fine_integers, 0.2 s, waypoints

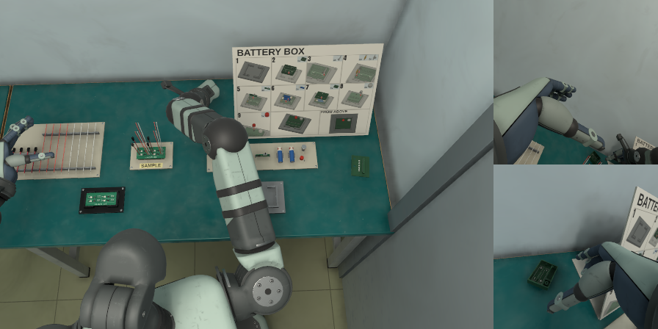R 676 -248 134, 39 17 -90, 42 -91 1, 57, tips 13 -9 104, 13 86 105, 5 36 62, -8 34 56. L 525 148 388, 29 -95 -9, -95 -28 -13, 81, tips 13 10 103, 18 -89 104, 3 -89 105, -11 -90 102. Base. Camera -54 -129 1279, 38 -14 -92, -33 -94 0
67575,-24776,13362,-29127,-6469,-6553,5697,1270,-872,10383,1317,8556,10504,533,3616,6211,-840,3358,5582,52485,14826,38790,14512,-12300,14638,8060,1260,1028,10332,1775,-8898,10428,333,-8947,10526,-1057,-9014,10208,0,0,0

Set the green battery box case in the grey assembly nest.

69039,-22079,15370,-28830,-7282,-6464,5707,1273,-823,10395,1314,8630,10471,535,3615,6200,-861,3358,5528,52513,14918,38764,14509,-12310,14647,8060,1260,1026,10333,1776,-8897,10428,333,-8946,10527,-1057,-9014,10208,-13,17,-3
